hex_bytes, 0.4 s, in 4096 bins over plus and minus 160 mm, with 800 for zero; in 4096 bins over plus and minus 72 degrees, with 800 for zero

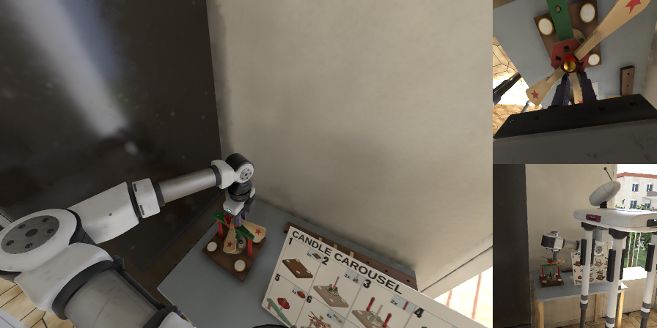R -19 504 372, 1 100 0, 54 0 84, 21. Base. Camera 1484, 0 58 81, 100 0 0

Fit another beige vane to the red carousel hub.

7F98056FD800800800B61800800800
